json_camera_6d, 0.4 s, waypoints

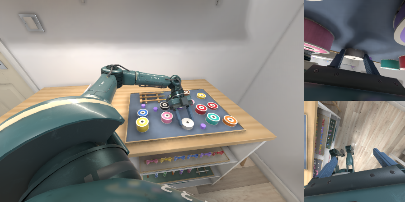R 458 110 -15, 0 80 60, 66 45 -60, 110. L 169 100 500, 26 95 -16, 94 -21 28, 57. Base. Head 49 37. Camera 1186, 0 -80 -60
{"right": {"position": [0.458, 0.110, -0.015], "rotation": [0.753, -0.397, 0.525, 0.658, 0.453, -0.602], "gripper": 0.110}, "left": {"position": [0.169, 0.100, 0.500], "rotation": [-0.234, 0.220, 0.947, 0.937, -0.209, 0.280], "gripper": 0.057}, "base": [0.000, 0.000, 0.000], "head": [0.852, 0.646]}

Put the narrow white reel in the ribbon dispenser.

{"right": {"position": [0.458, 0.110, -0.015], "rotation": [0.753, -0.397, 0.525, 0.658, 0.453, -0.602], "gripper": 0.110}, "left": {"position": [0.162, 0.085, 0.492], "rotation": [-0.251, 0.204, 0.946, 0.931, -0.218, 0.294], "gripper": 0.047}, "base": [0.000, 0.000, 0.000], "head": [0.851, 0.646]}
